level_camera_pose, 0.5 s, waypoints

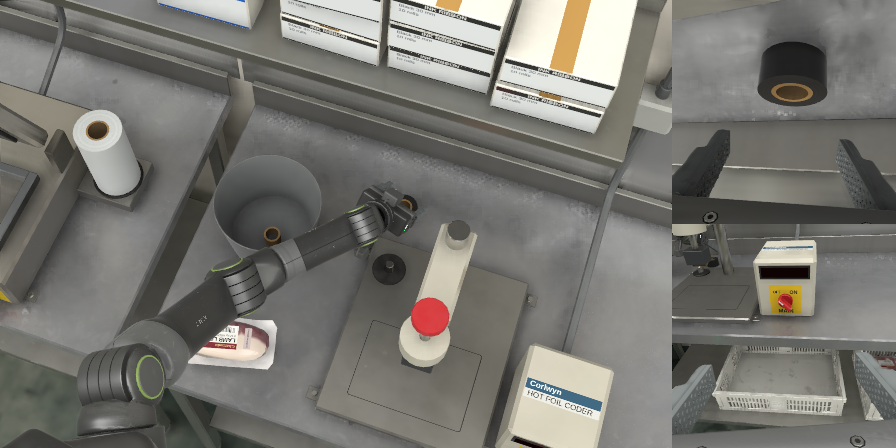R 290 1589 -50, 19 34 92, 98 -3 -19, 110. L 140 1725 887, 47 64 61, -79 0 61, 83. Camera 1809, 0 90 43, 100 0 0
R572897237519534592598497481110 L535931472547564561421500561083

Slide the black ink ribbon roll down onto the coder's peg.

L535931475547564561421500561084
